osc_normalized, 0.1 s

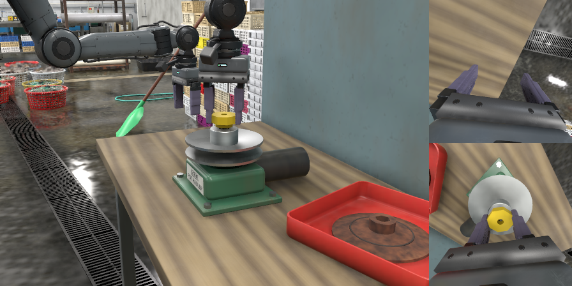R 394 -197 162, 0 0 -100, -76 65 0, 47. L 539 240 81, 0 0 -100, 0 100 0, 94. Camera -78 -931 380, 50 81 -30, 85 -52 0

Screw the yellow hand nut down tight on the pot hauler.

[0.000, 0.000, 0.000, 0.000, 0.002, -0.333, 0.21, 0.000, 0.000, 0.000, 0.000, 0.000, 0.000, -1.00]
